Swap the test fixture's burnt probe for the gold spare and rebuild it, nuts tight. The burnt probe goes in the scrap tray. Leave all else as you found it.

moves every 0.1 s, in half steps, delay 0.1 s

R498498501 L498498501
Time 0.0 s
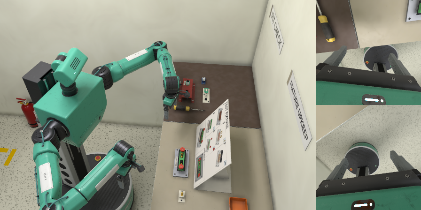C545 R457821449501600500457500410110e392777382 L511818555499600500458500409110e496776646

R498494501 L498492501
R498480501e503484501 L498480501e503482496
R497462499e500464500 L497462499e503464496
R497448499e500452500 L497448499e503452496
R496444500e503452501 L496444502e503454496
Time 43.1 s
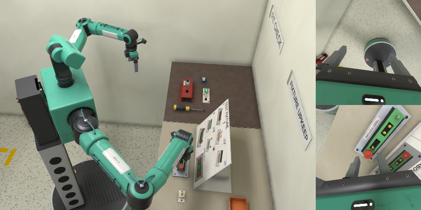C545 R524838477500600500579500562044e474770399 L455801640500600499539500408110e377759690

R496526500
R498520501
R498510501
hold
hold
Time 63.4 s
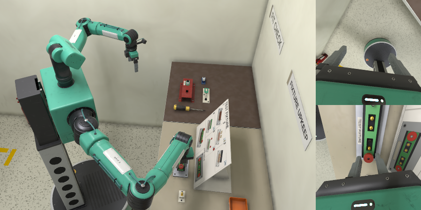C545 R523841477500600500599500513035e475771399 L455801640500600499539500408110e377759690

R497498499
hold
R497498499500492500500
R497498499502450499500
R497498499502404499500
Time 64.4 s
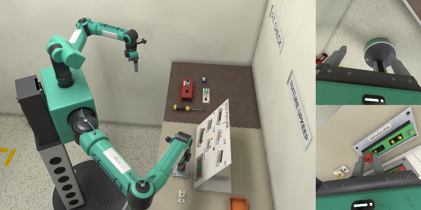C545 R523841477500600500532500595023e475770399 L455801640500600499539500408110e377759690

R500498500502374499500
R500498500503376501500e504494503
R500498500503376501500
R500498500503374501500
R498498501503374501500
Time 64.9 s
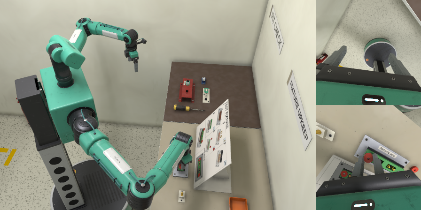C545 R523841477500600499428500570023e475770399 L455801640500600499539500408110e377759690

R499498503503376501500
R499498503503374501500e503496501
R499498503503374501500
R499498503501374502500
R499498503501376502500
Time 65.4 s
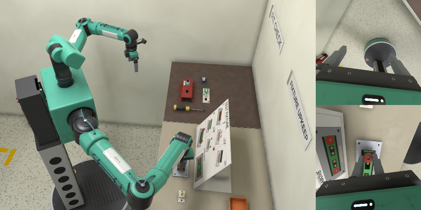C545 R524841477500600500406500465023e475770399 L455801640500600499539500408110e377759690

R499498503503376501500
R498498501503374501500e503494501
R498498501502374499500
R496498502502374499500
R496498502502374499500
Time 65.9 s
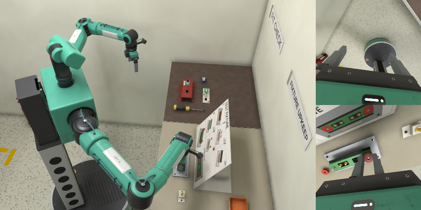C545 R524841477500600500491500400023e475769399 L455801640500600499539500408110e377759690

R496498502503374501500
R496498502501384502500e507496506
R498498501501426502500
R498498501500470500500
hold
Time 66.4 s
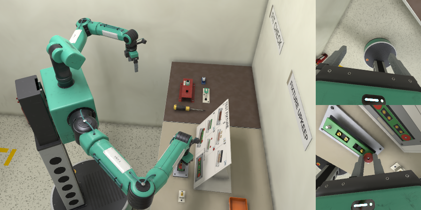C545 R524841477500600500572500430023e475769400 L455801640500600499539500408110e377759690

hold
R498498501500500500512
hold
hold
R497498499
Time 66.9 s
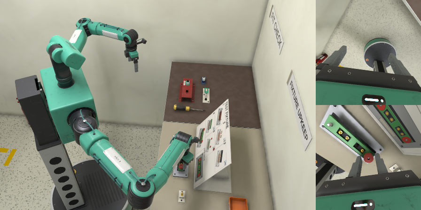C545 R524841478500600500572500431035e475769400 L455801640500600499539500408110e377759690

R497498499500508500500
R497498499500548500500
R497498499500590500500
R499498498500614500500
R500498500499618498500
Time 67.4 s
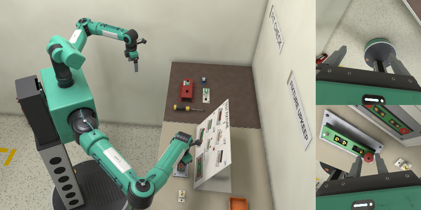C545 R523841477500600500537500407035e475769399 L455801640500600499539500408110e377759690

R498498501499618498500e504498503
R498498501500618500500
R497498499500620500500
R497500499500620500500
R497498499499618498500
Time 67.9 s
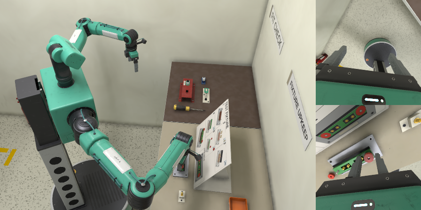C545 R524841477500600500437500423035e475770399 L455801640500600499539500408110e377759690

R497498499498618501500e503498501
R497498499500618500500
R498498501499618498500
R497500499497618499500
R498498501500618500500
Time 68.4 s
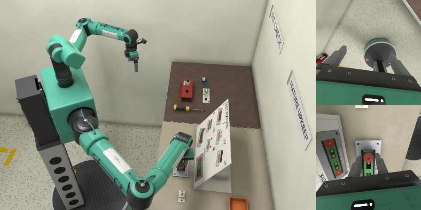C545 R523841477500600500402500517035e475770399 L455801640500600499539500408110e377759690

R498498501500620500500e503496501
R497498499500620500500
R498496501497618499500
R497498499497618499500
R498498501499618498500
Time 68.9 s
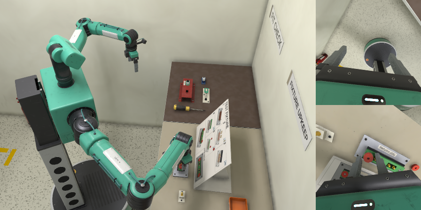C545 R523841477500600500468500595035e475770399 L455801640500600499539500408110e377759690

R497498499500618500500
R498498501500618500500e504500503
R498498501498612501500
R498498501500572500500
R497498499500528500500
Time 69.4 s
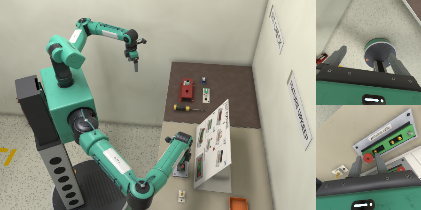C545 R523841478500600500563500577035e475771399 L455801640500600499539500408110e377759690

hold
hold
R498498501500500500478
hold
hold
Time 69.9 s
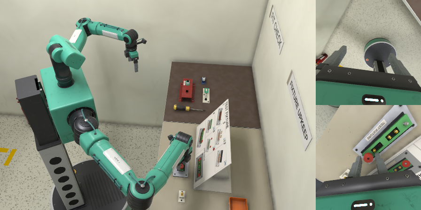C545 R523841477500600500567500574024e475771399 L455801640500600499539500408110e377759690

hold
R498500501500492500500
R498498501500452500500
R498498501500408500500
R500498500502386499500e504496503
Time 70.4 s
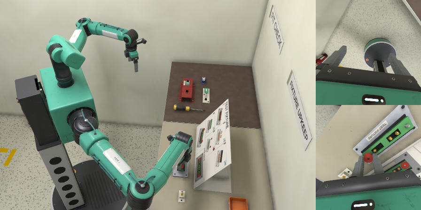C545 R523841477500600500549500587023e475771399 L455801640500600499539500408110e377759690

R500498500502382499500
R500498500502382499500
R500498500502382499500
R500498500503382501500e504496503
R500498500503380501500
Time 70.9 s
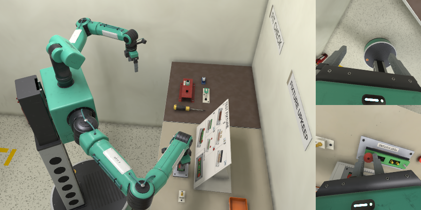C545 R523841477500600499449501586023e475770399 L455801640500600499539500408110e377759690

R499496503503380501500
R499496503503382501500
R499496503503382501500
R499496503503380501500e503494501
R499496503503380501500
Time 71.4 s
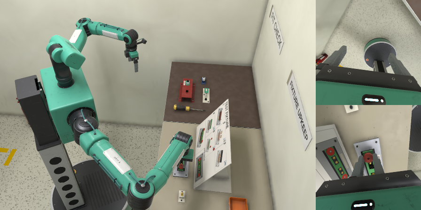C545 R523841477500600499400500496023e475770399 L455801640500600499539500408110e377759690

R499496503503382501500
R499496503503382501500
R499496503501382502500
R499496503500382500500e506492504
R499494503502380499500
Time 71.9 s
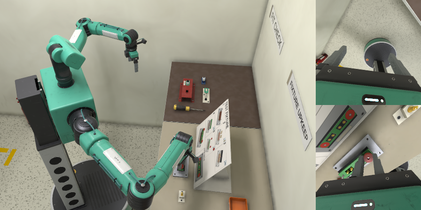C545 R524841477500600500454500411023e475769400 L455801640500600499539500408110e377759690

R499494503503380501500
R496494502503382501500
R496494502502382499500
R496494502502388499500
R498496501500428500500
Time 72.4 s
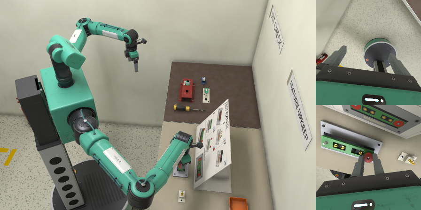C545 R524840477500600500556500417023e475769399 L455801640500600499539500408110e377759690

hold
R498498501500496500500
hold
R498496501
R497484499
R496470497500502500500
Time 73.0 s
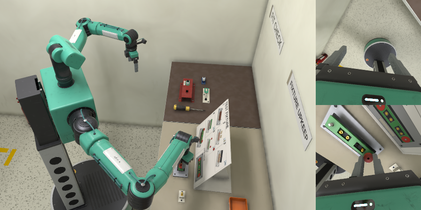C545 R524840478500600500572500431023e475769399 L455801640500600499539500408110e377759690

R491472486500512500500
R485484474500524500500
R480498458500548500500
R476506449500572500500
R475516448500590500500
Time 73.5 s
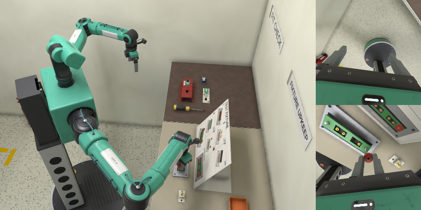C545 R521836471500600500552500415023e468768394 L455801640500600499539499408110e377759690

R476522449500598500500
R480534458498598501500
R483544468498592501500
R489552481500572500500
R494550492499550498500
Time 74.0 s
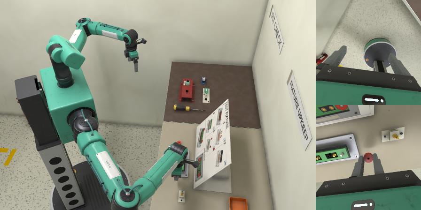C545 R516845460500600500472500404023e460768389 L455801640500600499539500408110e377759690

R497538499499524498500
R498524501500508500500
R498510501
hold
hold
